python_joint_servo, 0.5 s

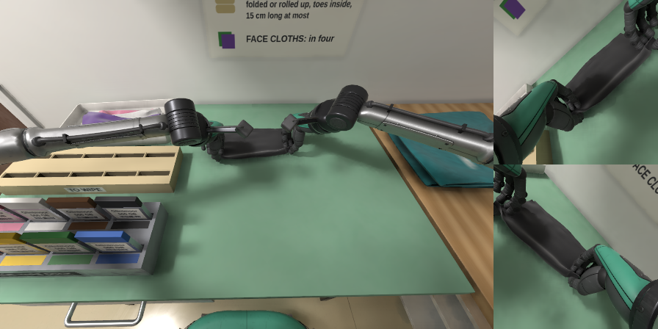R joints 84 51 -81 106 55 -57 43, 574 -123 816, 0 4 -100, 94 33 1, 11, tips 15 36 124, 20 61 125, 4 62 125, -12 58 122, -28 60 109. L joints 92 44 -93 112 43 -69 75, 547 79 815, 2 -3 -100, -100 8 -2, 11, tips 15 -35 124, 20 -59 125, 4 -63 125, -12 -56 121, -27 -58 109. Torso joints 178. Base. Head 0 38. Camera 175 0 1217, 64 0 -77, 0 -100 0
right.servo_j([1.462, 0.890, -1.420, 1.850, 0.955, -0.988, 0.752])
right.gripper.move(0.011)
right.move_thumb(0.015, 0.036, 0.124)
right.move_index(0.020, 0.061, 0.125)
right.move_middle(0.004, 0.062, 0.125)
right.move_ring(-0.012, 0.058, 0.122)
right.move_little(-0.028, 0.060, 0.109)
left.servo_j([1.612, 0.760, -1.624, 1.956, 0.759, -1.197, 1.300])
left.gripper.move(0.011)
left.move_thumb(0.015, -0.035, 0.124)
left.move_index(0.020, -0.059, 0.125)
left.move_middle(0.004, -0.063, 0.125)
left.move_ring(-0.012, -0.056, 0.121)
left.move_little(-0.027, -0.058, 0.109)
torso.move(0.178)
base.move(0.000, 0.000, 0.000)
head.move(0.000, 0.665)

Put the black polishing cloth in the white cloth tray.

right.servo_j([1.462, 0.899, -1.419, 1.864, 0.971, -1.008, 0.748])
right.gripper.move(0.035)
right.move_thumb(0.015, 0.021, 0.124)
right.move_index(0.021, 0.072, 0.125)
right.move_middle(0.004, 0.074, 0.125)
right.move_ring(-0.012, 0.073, 0.122)
right.move_little(-0.028, 0.075, 0.110)
left.servo_j([1.611, 0.759, -1.624, 1.954, 0.760, -1.195, 1.300])
left.gripper.move(0.012)
left.move_thumb(0.016, -0.035, 0.124)
left.move_index(0.021, -0.059, 0.125)
left.move_middle(0.004, -0.062, 0.125)
left.move_little(-0.027, -0.057, 0.109)
